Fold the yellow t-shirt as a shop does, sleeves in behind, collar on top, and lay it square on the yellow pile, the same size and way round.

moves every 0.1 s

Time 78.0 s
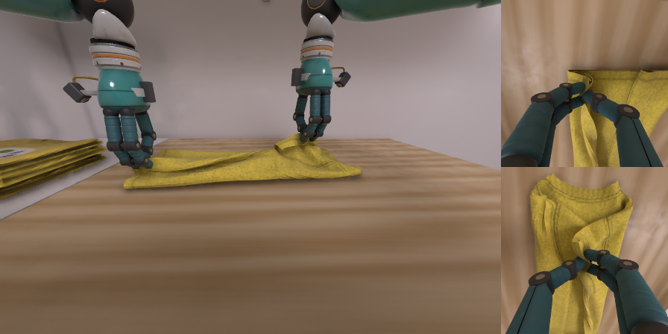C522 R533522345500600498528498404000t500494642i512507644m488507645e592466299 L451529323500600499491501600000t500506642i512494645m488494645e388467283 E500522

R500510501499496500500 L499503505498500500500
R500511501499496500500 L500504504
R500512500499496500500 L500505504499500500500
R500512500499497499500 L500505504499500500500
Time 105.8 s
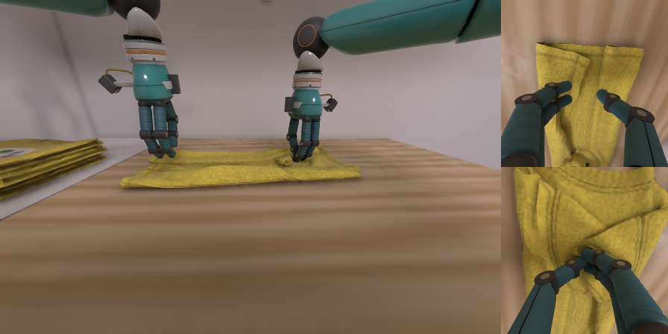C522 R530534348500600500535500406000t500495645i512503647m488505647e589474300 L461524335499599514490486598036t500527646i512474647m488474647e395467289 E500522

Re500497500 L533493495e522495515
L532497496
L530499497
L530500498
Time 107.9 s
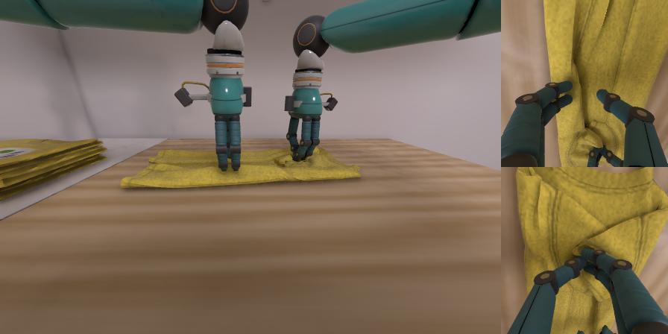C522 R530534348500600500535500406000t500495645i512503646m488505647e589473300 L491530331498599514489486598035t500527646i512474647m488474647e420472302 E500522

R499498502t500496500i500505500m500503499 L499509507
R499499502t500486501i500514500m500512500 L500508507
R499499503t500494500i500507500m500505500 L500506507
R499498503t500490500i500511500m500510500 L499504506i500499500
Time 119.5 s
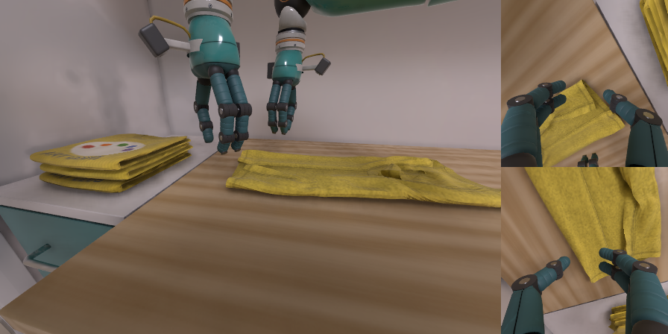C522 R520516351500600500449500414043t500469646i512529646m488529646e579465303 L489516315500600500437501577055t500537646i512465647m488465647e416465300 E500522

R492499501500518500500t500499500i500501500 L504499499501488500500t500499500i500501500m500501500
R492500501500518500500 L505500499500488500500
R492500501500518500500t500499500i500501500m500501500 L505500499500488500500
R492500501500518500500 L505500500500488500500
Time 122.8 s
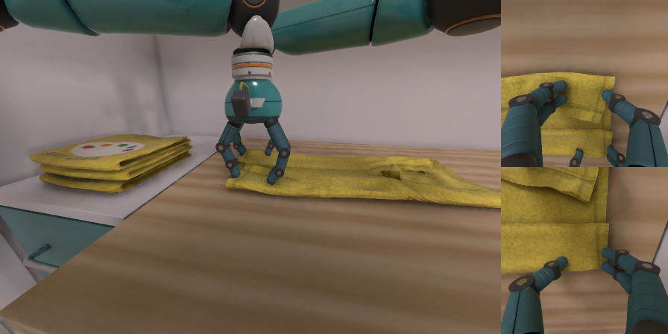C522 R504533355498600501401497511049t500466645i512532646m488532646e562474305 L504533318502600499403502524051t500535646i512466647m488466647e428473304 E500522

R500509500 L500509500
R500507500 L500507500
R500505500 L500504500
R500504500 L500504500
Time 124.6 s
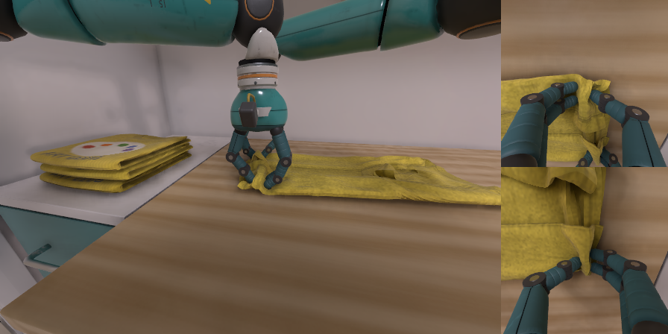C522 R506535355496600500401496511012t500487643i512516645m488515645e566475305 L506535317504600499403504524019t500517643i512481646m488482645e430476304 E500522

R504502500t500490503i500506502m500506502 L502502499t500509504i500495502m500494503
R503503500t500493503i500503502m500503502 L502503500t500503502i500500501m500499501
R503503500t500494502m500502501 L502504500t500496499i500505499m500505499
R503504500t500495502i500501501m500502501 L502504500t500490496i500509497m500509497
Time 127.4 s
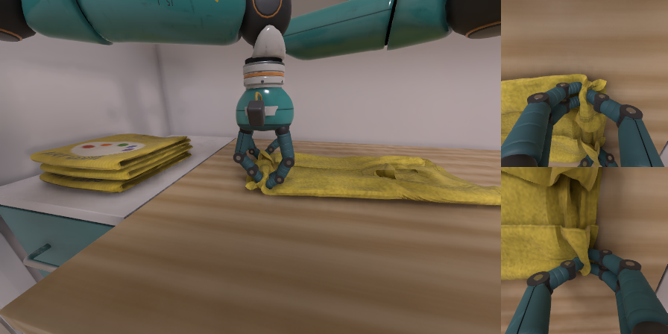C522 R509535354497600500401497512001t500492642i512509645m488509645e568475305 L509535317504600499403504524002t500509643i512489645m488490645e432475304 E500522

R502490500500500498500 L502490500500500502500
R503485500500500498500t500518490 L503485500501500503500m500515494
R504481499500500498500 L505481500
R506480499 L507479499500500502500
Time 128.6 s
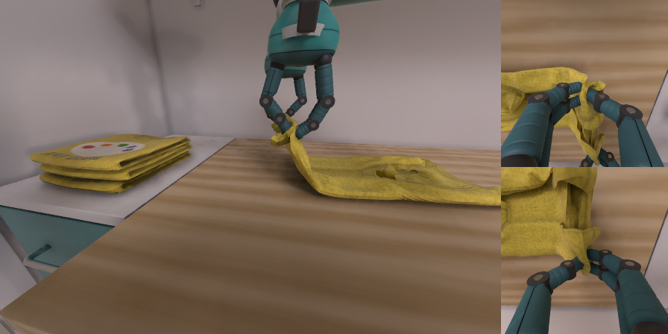C522 R520512353500600500401500512000t500492643i512509645m488509645e576463304 L520512315500600499403500524002t500510643i512490645m488491645e445462305 E500522

R515485498 L515485499
R517486498 L516485498
R517486498 L517486498501500500500
R517487498 L518488498
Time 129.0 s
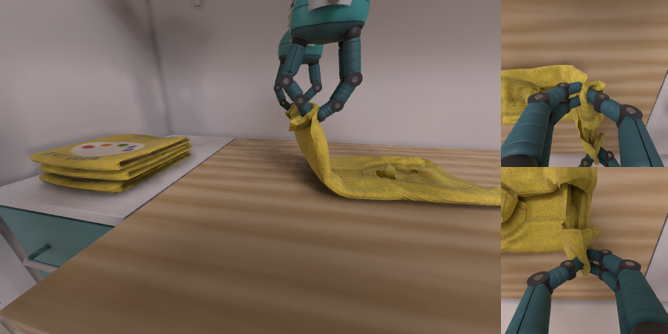C522 R527505352499600500401499512000t500492643i512509645m488509645e582460302 L527505315500600500403500524002t500510643i512490645m488491645e452458304 E500522

R516490498 L516490498
R514492499 L513492499
R510495499 L510494499
R507496499 L507496499
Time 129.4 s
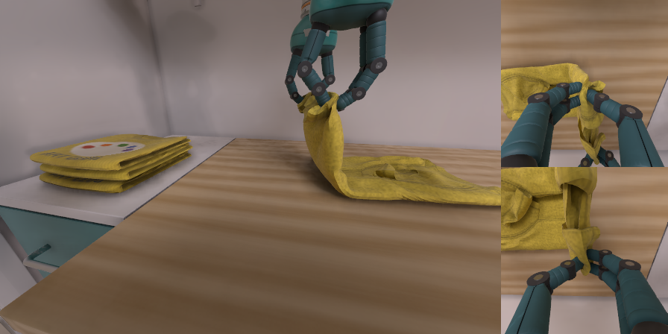C522 R532502351499600500401499512000t500492643i512509645m488509645e587458301 L532502314500600500403500524002t500510643i512490645m488491645e459456303 E500522

hold
hold
L500500500
R500500500500500499500
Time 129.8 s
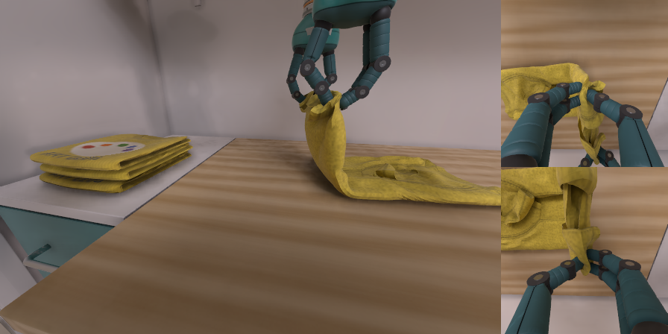C522 R533502351500600500401500512000t500492643i512509645m488509645e587458300 L533502314500600500403500524002t500510643i512490645m488491645e460456303 E500522

R500500500
hold
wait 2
B500499500
B499497500
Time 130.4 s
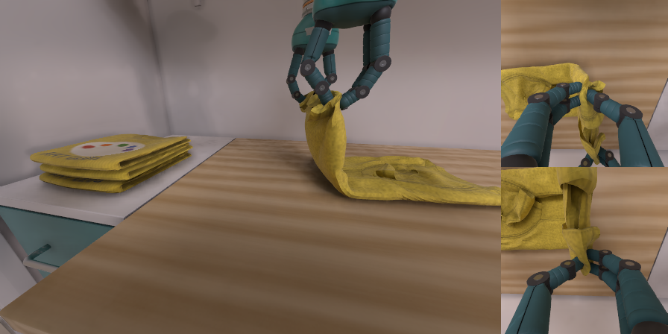C522 R533502351500600500401500512000t500492643i512509645m488509645e587458300 L533502314500600500403500524002t500510643i512490645m488491645e460456303 E500522

B499496499
B499495499
B499494499
B499493499
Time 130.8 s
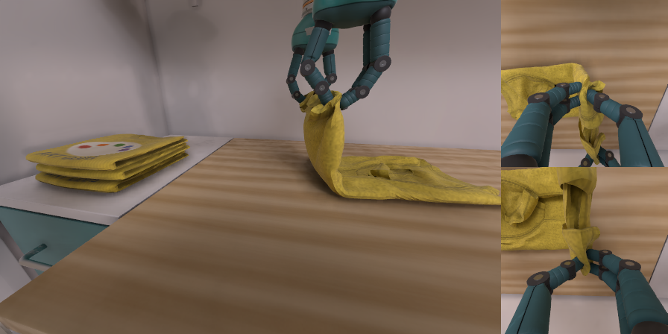C522 R533502351500600500401500512000t500492643i512509645m488509645e587458300 L533502314500600500403500524002t500510643i512490645m488491645e460456303 E500522

B499492499
B498491499
B498491499
L500500500 B498490499
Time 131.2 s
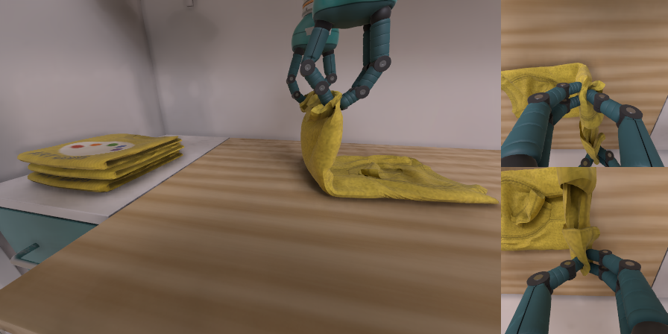C522 R533502351500600500401500512000t500492643i512509645m488509645e587458301 L533502314500600500403500524002t500510643i512490645m488491645e459456303 E500522

B498490499
B498490499
B498490498
B498490498
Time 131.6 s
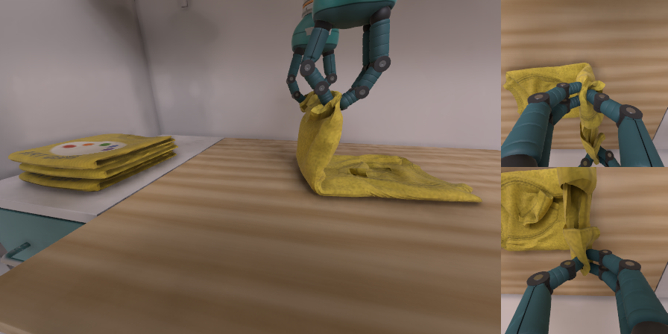C522 R533502351500600500401500512000t500492643i512509645m488509645e587458300 L533502314500600500403500524002t500510643i512490645m488491645e460456303 E500522

B498490499
B499490499
B499491499
B498492499
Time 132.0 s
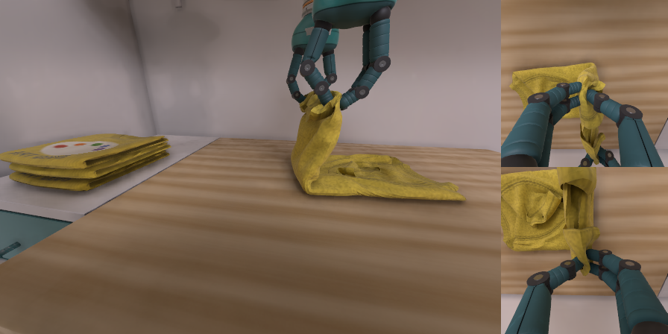C522 R533502351500600500401500512000t500492643i512509645m488509645e587458300 L533502314500600500403500524002t500510643i512490645m488491645e459456303 E500522

B498493499
B499494499
B499495499
B499496500
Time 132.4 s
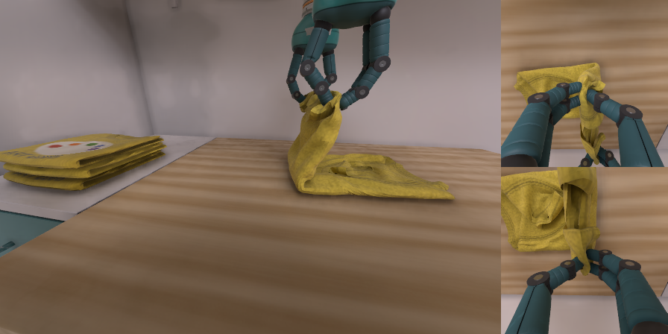C522 R533502351500600500401500512000t500492643i512509645m488509645e587458300 L533502314500600500403500524002t500510643i512490645m488491645e459456303 E500522

B500497500
hold
hold
hold
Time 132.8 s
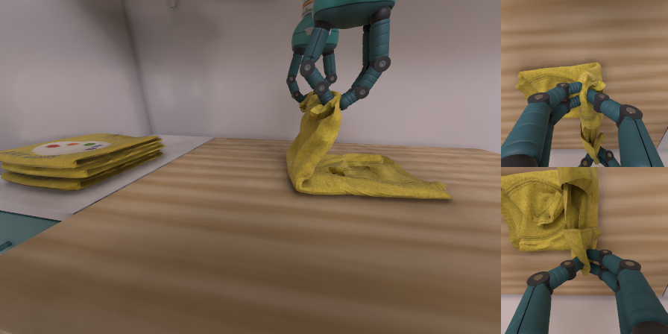C522 R533502351500600500401500512000t500492643i512509645m488509645e587458300 L533502314500600500403500524002t500510643i512490645m488491645e459456303 E500522

B499499500
hold
B500498500
hold
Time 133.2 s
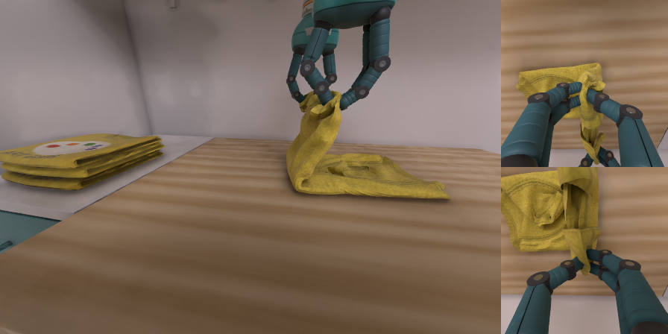C522 R533502351500600500401500512000t500492643i512509645m488509645e587458301 L533502314500600500403500524002t500510643i512490645m488491645e460456303 E500522

B500498499
B499498499
B499497500
B499497500
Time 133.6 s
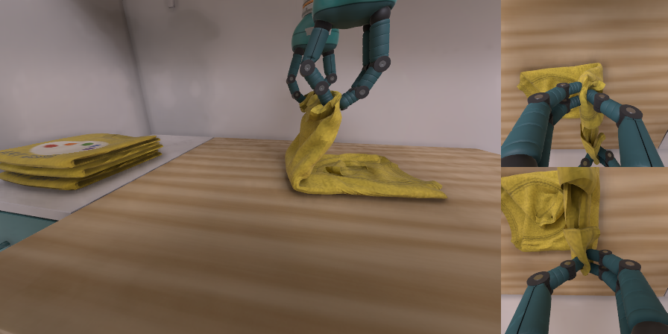C522 R533502351500600500401500512000t500492643i512509645m488509645e587458301 L533502314500600500403500524002t500510643i512490645m488491645e460456303 E500522

B500497500
B500496499
B499496499
B499496499
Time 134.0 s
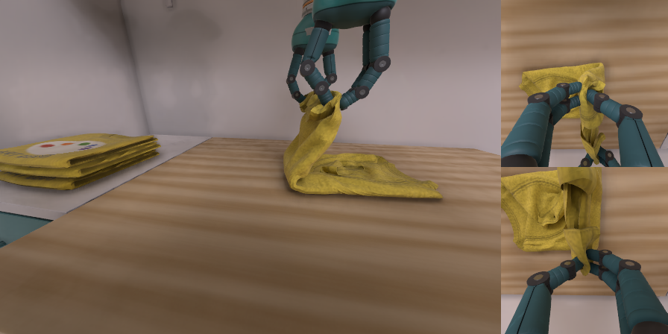C522 R533502351500600500401500512000t500492643i512509645m488509645e587458300 L533502314500600500403500524002t500510643i512490645m488491645e460456303 E500522

B499496500
B499495500
B499495499
B499495499
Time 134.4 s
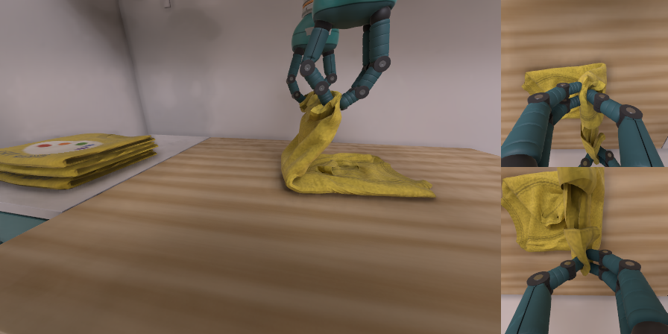C522 R533502351500600500401500512000t500492643i512509645m488509645e587458300 L533502314500600500403500524002t500510643i512490645m488491645e460456303 E500522

B499495499
B499495500
B501504501
B502512502
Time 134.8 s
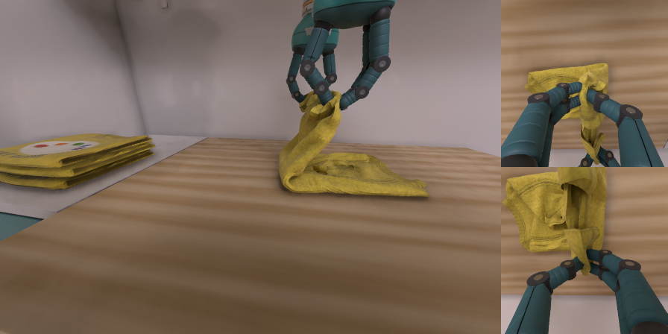C522 R533502351500600500401500512000t500492643i512509645m488509645e586458301 L533502314499600500403499524002t500510643i512490645m488491645e459456303 E500522

B502512501
hold
hold
hold
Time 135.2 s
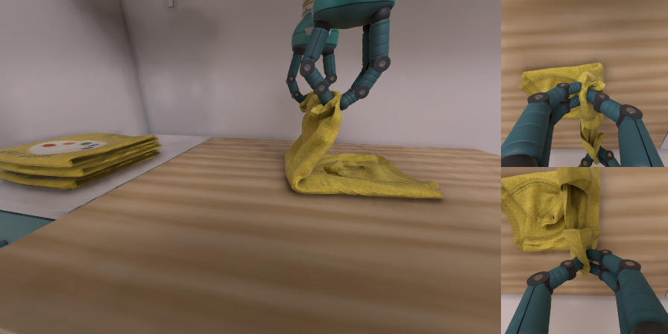C522 R533502351500600500401500512000t500492643i512509645m488509645e587458300 L533502314500600500403500524002t500510643i512490645m488491645e459456303 E500522

hold
hold
hold
hold
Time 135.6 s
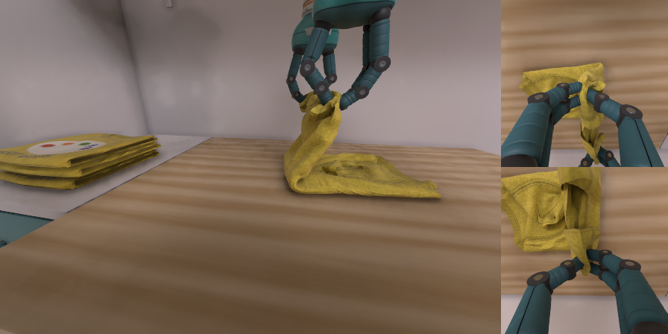C522 R533502351500600500401500512000t500492643i512509645m488509645e587458300 L533502314500600500403500524002t500510643i512490645m488491645e460456303 E500522

hold
hold
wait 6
B500502500
B501504501
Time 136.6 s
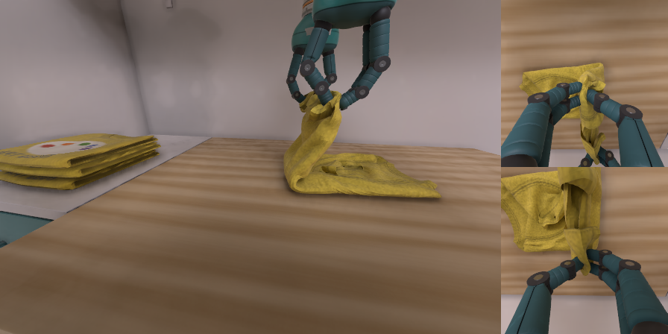C522 R533502351500600500401500512000t500492643i512509645m488509645e587458300 L533502314500600500403500524002t500510643i512490645m488491645e459456303 E500522

B501505501
B501505500
B500499500
hold
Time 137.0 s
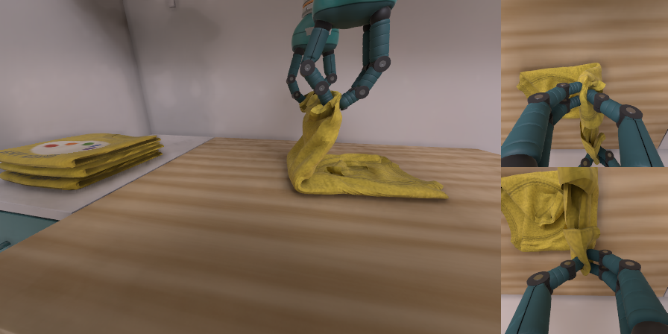C522 R533502351501600500401501512000t500492643i512509645m488509645e587458300 L533502314500600500403500524002t500510643i512490645m488491645e460456303 E500522

hold
hold
E493506
E471529
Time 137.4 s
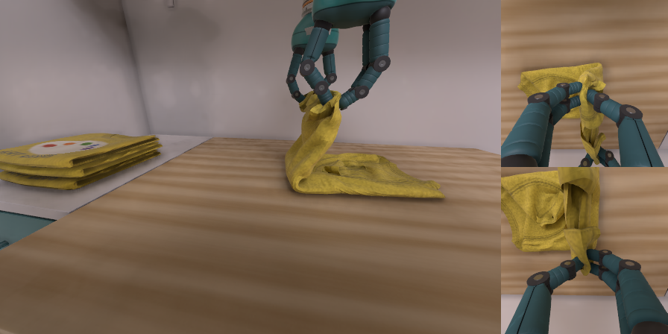C522 R532502351500600500401500511000t500492643i512509645m488509645e587458301 L532502314500600500403500523002t500510643i512490645m488491645e459455302 E500522

E440561
E411592
E395608
E399604
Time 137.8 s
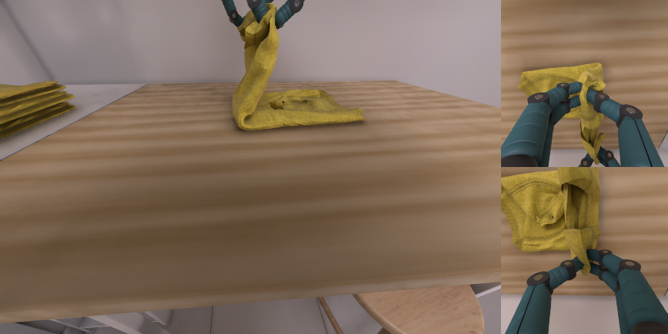C541 R491494356500600500402500480000t500492643i512509645m488509645e559450325 L503494321500600500400500492002t500510643i512490645m488491645e437448287 E481541

E422581
E454547
hold
hold
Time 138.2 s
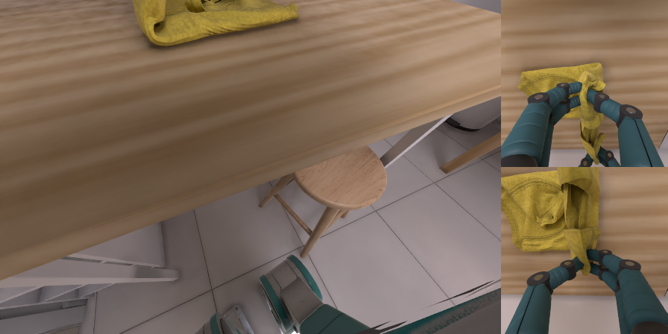C556 R458488352500600500411500455000t500492643i512509645m488509645e531444339 L478488321500600500406500466002t500510643i512490645m488491645e424441271 E466557

hold
hold
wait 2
E502495
E512474
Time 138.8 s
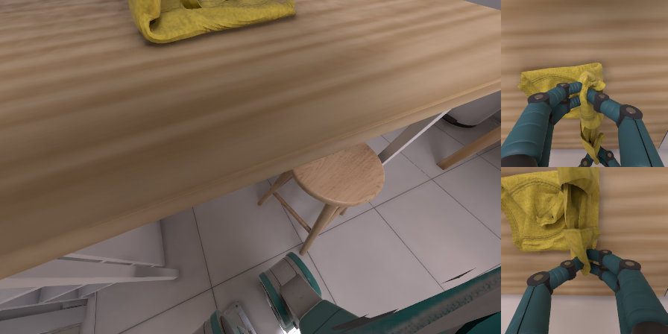C556 R457488352500600500411500455000t500492643i512509645m488509645e531444339 L478488321500600500406500466002t500510643i512490645m488491645e424442270 E466557

E526442
E540410
E548390
E548389
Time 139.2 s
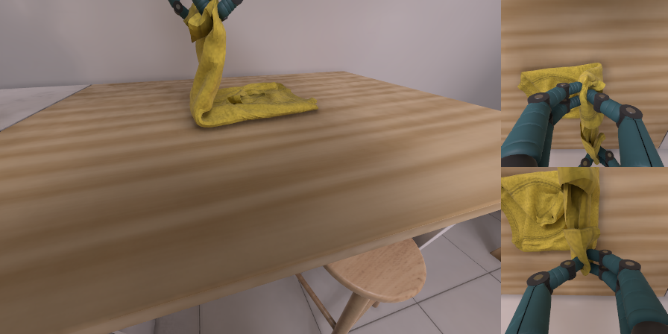C535 R478496353500600500405500470000t500492643i512509645m488509645e548452330 L493496319500600500402500482002t500510643i512490645m488491645e431450279 E475535

E540409
E525443
hold
hold
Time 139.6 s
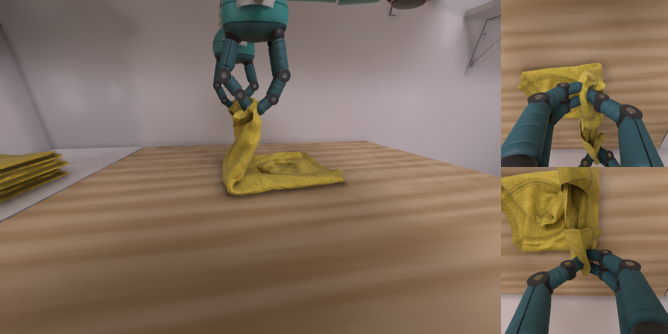C520 R492503355500600500402500480000t500492643i512509645m488509645e559459323 L503503319500600500400500492002t500510643i512490645m488491645e437456286 E482520

hold
hold
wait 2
R504501501 L503501501
R508501502 L507502502501501499500
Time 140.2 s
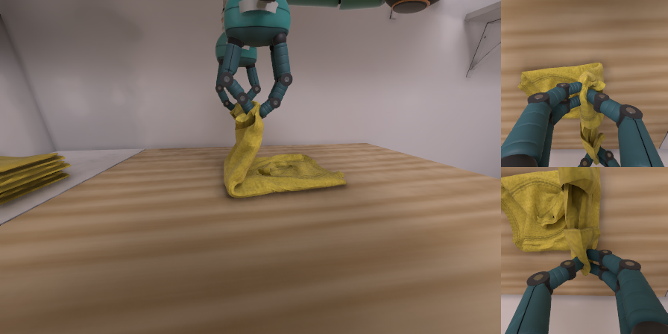C520 R493503355500600500402500480000t500492643i512509645m488509645e560459323 L505503320500600500400500493002t500510643i512490645m488491645e438457286 E482520

R513503504 L512503503502501498500
R517504505500499500500 L516504504502501497500
R519506505 L518506505502502497500
R520507505500499500500 L519507506503502497500
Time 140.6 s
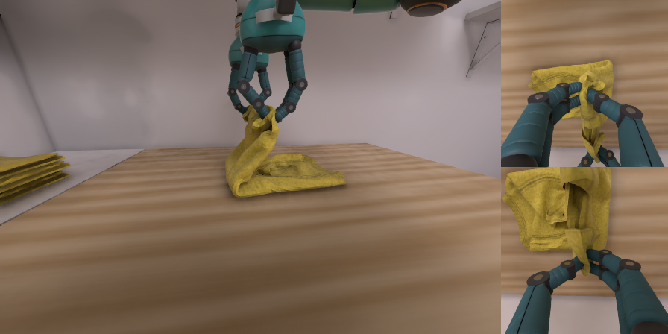C520 R501505357500600500402500479000t500492643i512509645m488509645e566460323 L512505321504600503400504495002t500510643i512490645m488491645e442458286 E482520

R520509505 L519508505503502497500
R520509505500499500500 L518509505503502497500
R519510505 L517510505503502497500
R518510505 L517511505503501497500
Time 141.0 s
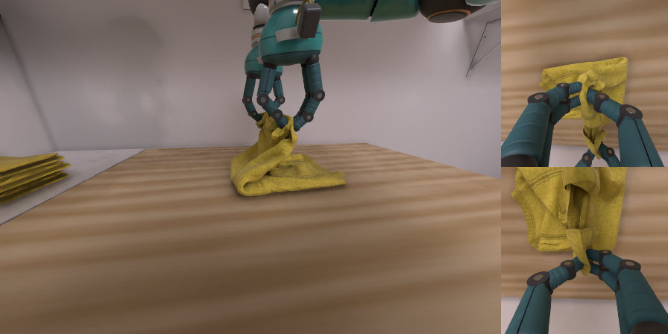C520 R509509359500600500402500478000t500492643i512509645m488509645e573462322 L520509324508599508400509498002t500510643i512490645m488491645e447460287 E482520

R518512505 L516512505503501497500
R517513504 L516513504502501496500
R516514504 L516515504502501496500
R515515504 L515516504503501497500
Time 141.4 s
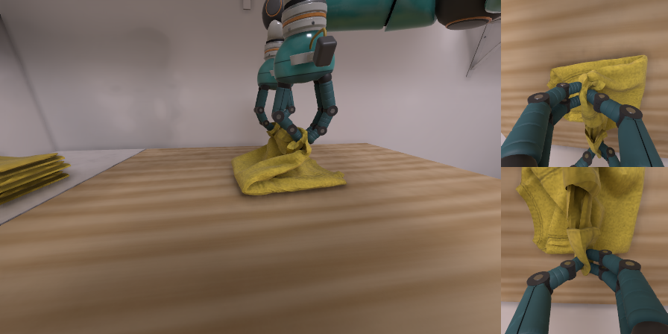C520 R516515361500600500402500478000t500492643i512509645m488509645e579465321 L527515326514598511401514500002t500509643i512490645m488491645e451464287 E482520

R514516503e511503497 L513516504503501497500
R512515503 L512515503502501497500
R509512502 L509511502
R506508501 L506508501501500499500
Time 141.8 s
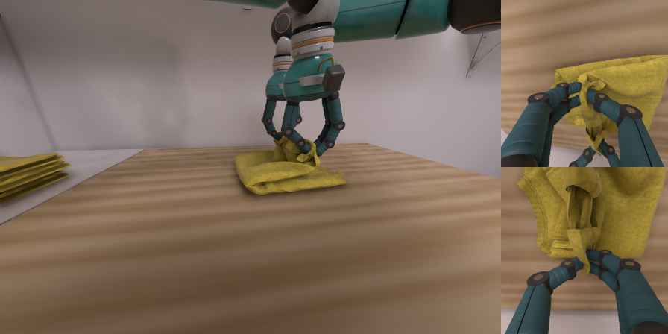C520 R521521362500600500402500478000t500492643i512509645m488509645e583467320 L531521327517598513401517501002t500509643i512490645m488491645e454468287 E482520

R503504501 L503504500501500499500
hold
R500500500
hold
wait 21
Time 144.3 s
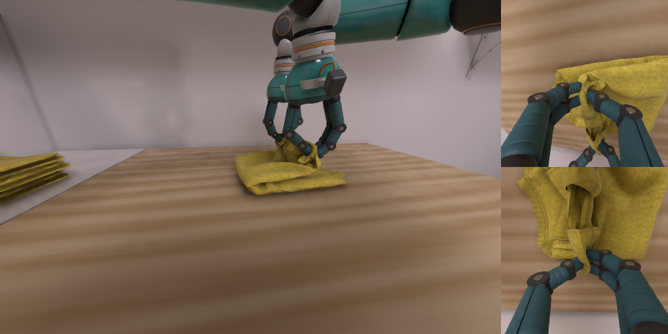C520 R522522363500600500402500478000t500492643i512509645m488509645e584467320 L532522327517598514402517501002t500509643i512490645m488491645e454468287 E482520

R501502500 L500503501
R502505500 L501506501
R502509501 L502508500500500501500
R503510501 L502510500
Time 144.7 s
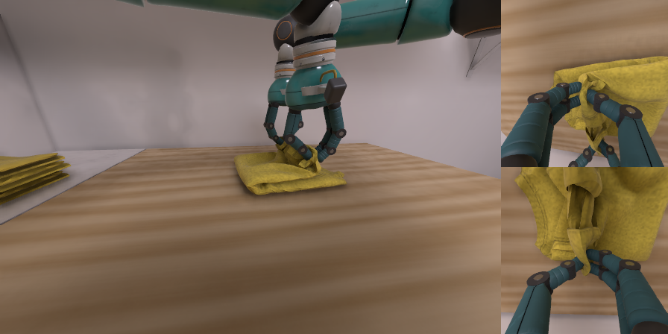C520 R522524363500600500402500478000t500492643i512509645m488509645e584468319 L532524327516598514401516502002t500509643i512490645m488491645e455469287 E482520

R503511501 L501511501500500501500
R503511501 L501511501500500501500
R503511501 L502511500500500501500
R503510501m500485493 L502511500500500501500
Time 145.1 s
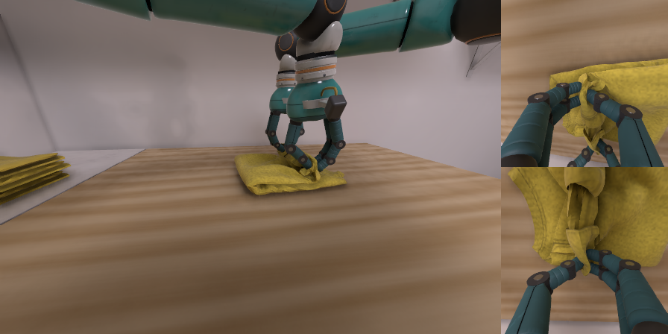C520 R524529363500600500402500478000t500492643i512509645m488509645e585470319 L533529328515598514401515501002t500509643i512490645m488491645e457472286 E482520

R502508501 L502509500500500501500
R502507500t500516492i500487494m500487494 L501506500t500483491i500515494m500513494
R501504500t500513494i500489496m500490496 L500503500t500486493i500512495m500510495
Rt500511495i500490497m500491496 Lt500488494i500511496m500509496
